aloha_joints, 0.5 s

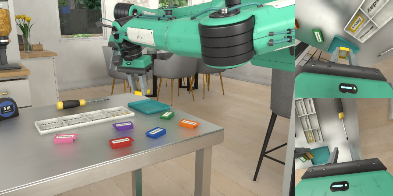R joints 78 70 -77 116 -101 80 -146, 555 -366 135, 26 6 -96, 19 -98 -1, 38. L joints 77 -3 -83 75 89 -88 113, 519 -182 77, -21 -15 -97, 58 -82 0, 30. Torso joints 636. Camera 794 664 287, -33 -91 -26, -94 34 -2
[1.348, -0.058, -1.451, 1.315, 1.557, -1.538, 1.971, 0.27, 1.358, 1.229, -1.338, 2.016, -1.768, 1.403, -2.552, 0.35, 0.636]

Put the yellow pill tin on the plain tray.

[1.307, -0.096, -1.476, 1.335, 1.521, -1.504, 2.026, 0.17, 1.352, 1.300, -1.317, 1.966, -1.730, 1.392, -2.671, 0.35, 0.636]
